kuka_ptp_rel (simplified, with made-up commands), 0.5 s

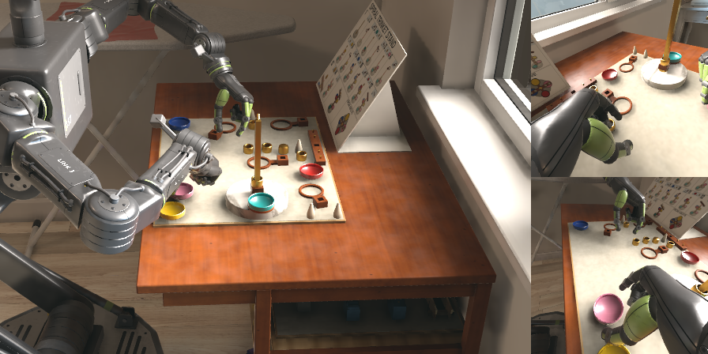R joints 71 42 -84 118 92 -48 18, 336 2 49, -41 24 -88, 50 86 0, 47, tips 15 4 124, 15 89 126, 6 43 74, -10 40 66, -22 39 60. L joints 108 80 -121 120 100 -33 22, 411 227 73, -15 -45 -88, -95 32 0, 22, tips 15 -21 124, 15 -73 125, 7 -43 74, -10 -42 64, -22 -40 59. Torso joints 294. Base. Camera 608 -1557 982, -5 86 -50, 100 7 2

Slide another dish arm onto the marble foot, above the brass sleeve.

R: PTP_REL {A1 -0.04, A2 0.05, A3 0.02, A4 -0.06, A5 0.11, A6 0.01, A7 -0.15}
R: GRIP(47.2)
L: PTP_REL {A1 -3.16, A2 13.48, A3 1.66, A4 -5.18, A5 14.50, A6 -7.95, A7 -27.19}
L: GRIP(22.6)
L: SET_ring({ring_x 0.0, ring_y 0.9, ring_z 1.1})
L: SET_little({little_x 0.7, little_y 1.1, little_z 0.7})
